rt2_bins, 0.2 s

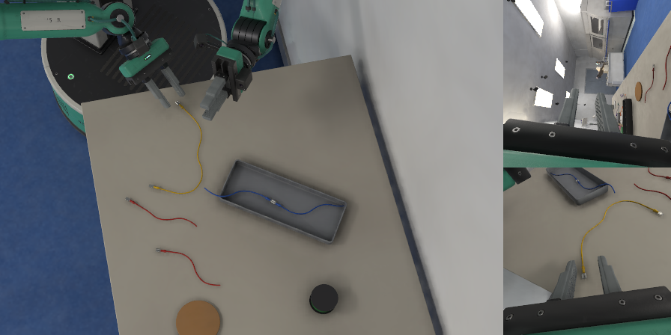R 409 -336 40, 80 -20 -56, -25 -97 0, 32. L 532 -377 191, 11 -99 13, 21 -10 -97, 26. Camera 947 -979 1703, -17 33 -93, 84 54 4

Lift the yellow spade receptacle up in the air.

0 128 128 128 128 128 128 223 128 128 128 128 128 128 196
